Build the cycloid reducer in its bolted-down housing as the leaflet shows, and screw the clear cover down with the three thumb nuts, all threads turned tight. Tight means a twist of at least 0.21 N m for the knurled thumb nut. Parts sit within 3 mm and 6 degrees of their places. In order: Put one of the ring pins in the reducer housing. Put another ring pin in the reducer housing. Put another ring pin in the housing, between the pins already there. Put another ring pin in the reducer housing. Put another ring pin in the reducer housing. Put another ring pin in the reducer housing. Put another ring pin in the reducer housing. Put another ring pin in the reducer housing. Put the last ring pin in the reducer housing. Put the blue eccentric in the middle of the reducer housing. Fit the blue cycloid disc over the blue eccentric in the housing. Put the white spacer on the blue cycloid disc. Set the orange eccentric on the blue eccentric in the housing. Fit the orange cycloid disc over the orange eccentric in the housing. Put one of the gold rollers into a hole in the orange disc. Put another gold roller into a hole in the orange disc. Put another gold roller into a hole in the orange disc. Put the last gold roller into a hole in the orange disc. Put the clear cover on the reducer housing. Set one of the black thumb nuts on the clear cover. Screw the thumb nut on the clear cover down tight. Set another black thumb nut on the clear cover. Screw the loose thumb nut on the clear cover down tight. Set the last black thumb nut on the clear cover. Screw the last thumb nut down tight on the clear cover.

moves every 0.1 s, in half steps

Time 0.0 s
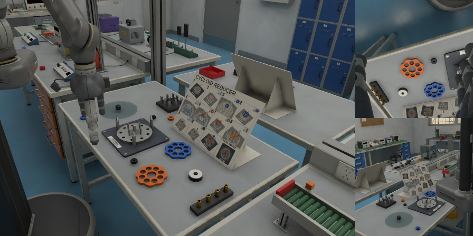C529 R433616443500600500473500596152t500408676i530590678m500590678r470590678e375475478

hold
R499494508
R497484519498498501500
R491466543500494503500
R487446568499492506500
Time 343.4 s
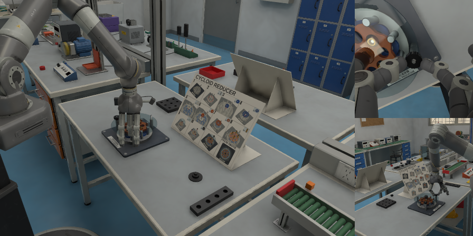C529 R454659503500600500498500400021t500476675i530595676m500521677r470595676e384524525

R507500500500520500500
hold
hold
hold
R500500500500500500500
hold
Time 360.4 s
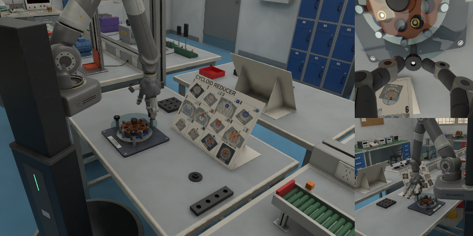C529 R472658541500600500461500592025t500474675i530619662m500522677r470622659e439497526

R500500500500554500500t500511497i500495504m500484495
R500500500500592500500i500494505r500492506
R501500502500610500500i500495503m500486495r500492506
R503500500500616500500t500509497i500497502m500488496r500492505
R500500500500616500500t500508498i500497502m500490497r500492505
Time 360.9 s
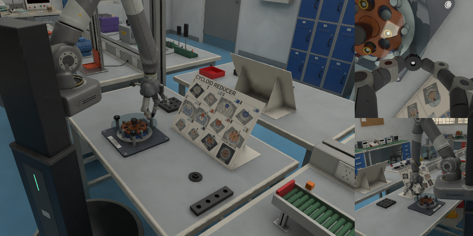C529 R472658541500600500552501585024t500474675i530610669m500521677r470610668e436498533

R500500500500614500500t500507498i500494504m500491497r500492505
R502502499500614500500i500495503m500492497r500492505
R500502500500614500500t500506499m500493498r500492505e478510542
R500500500500614500500i500498501r500493504
R500500500500614500500i500497501
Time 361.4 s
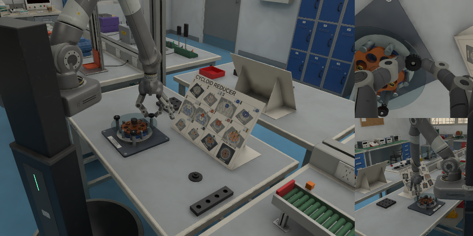C529 R472658541499600500600501492024t500474676i530604672m500522677r470599675e430500543

R500502500500614500500t500505498m500494498r500498501
R500502500500614500500i500497501m500495498
R500502500499612498500t500503499m500496499r500500499
R500500500499600498500t500501500i500501500m500499500r500501500
R500500500500574500500t500499500m500501500r500501500
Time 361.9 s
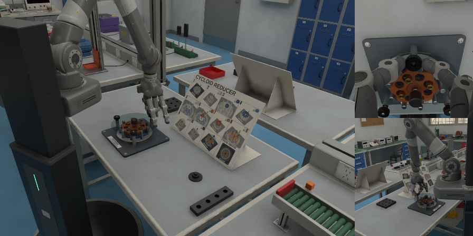C529 R472658541500600500545500411026t500474676i530602673m500523678r470599675e424504554

R500502500500512500500t500498500m500501500
R502502499500448500500t500496500m500503500
R502500499500408500500r500499500
R500498500500390500500i500501499r500501499
R500498500500384500500i500509494r500511494
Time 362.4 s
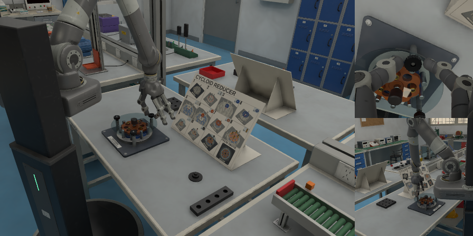C529 R472659541500600500590500456033t500470676i530603673m500526678r470599675e427502548

R500500500500384500500i500514491m500501500r500516490
R501500502500386500500i500515489m500501500r500519487
R501500502500386500500i500513490m500501500r500515488
R498500501500386500500i500509493m500501500r500511491e518494470
R497500500500386500500i500506495r500507495
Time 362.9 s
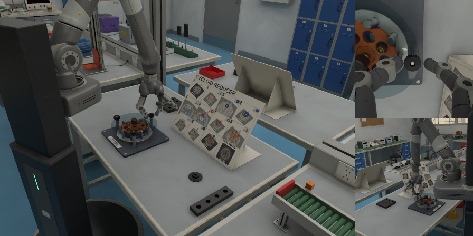C529 R472659541500600500579500561034t500470676i530623659m500527678r470622659e433499538

R498500501498386501500
R500500500500386500500t500504500i500502499m500496500r500502498
R500500500500386500500t500502499i500501500m500497499r500499500
R499500498500388500500t500506499i500496504m500491498r500496504
R500498500500400500500t500510497i500493506m500486495r500494505
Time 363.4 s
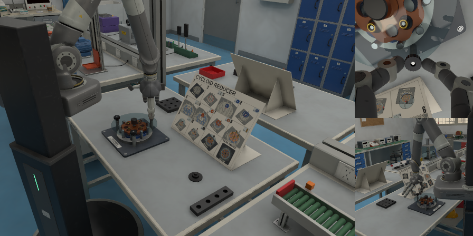C529 R472659541500600500482500598026t500473675i530622659m500522677r470623658e438497529

R500498500500420500500t500511497i500493506m500484495r500492506
R500500500500456500500t500511497i500492506r500490508
R500500500500486500500t500511497i500492506m500485495r500494505
Ri500492506r500497502
Rt500510497i500492505m500486496r500498501
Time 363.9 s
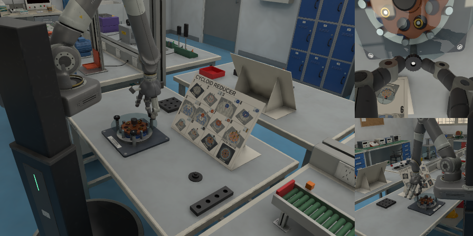C529 R472659541500600500454500589024t500475675i530611668m500522677r470609669e440497525

R500500500500508500500t500509497i500492505m500487496
R500500500500536500500m500488496r500496502
R500500500500568500500t500508498i500494503r500495503
R501500502500592500500t500507498m500490497r500495503
R501500502500608500500i500495502r500495503
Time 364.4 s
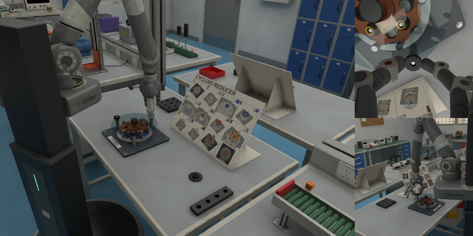C529 R472659541500600500510500600024t500474676i530601674m500521677r470603673e438497529

R500500500500614500500i500495502m500491497e480504538
R500500500500616500500t500507498i500495502
R500500500500616500500t500506498i500496502m500492497
R500500500500614500500m500492498
R500500500500614500500
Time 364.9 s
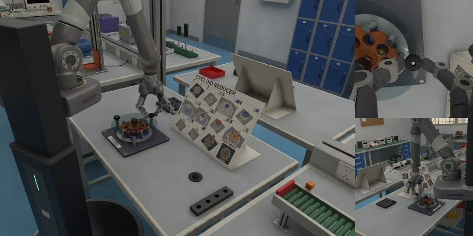C529 R472659541500600500594500535024t500474676i530595676m500522677r470601674e433499539

R500500500500614500500
R500500500500614500500
R500500500500614500500
R500500500500614500500m500493498e471518549
R500500500500612500500t500504499m500495498
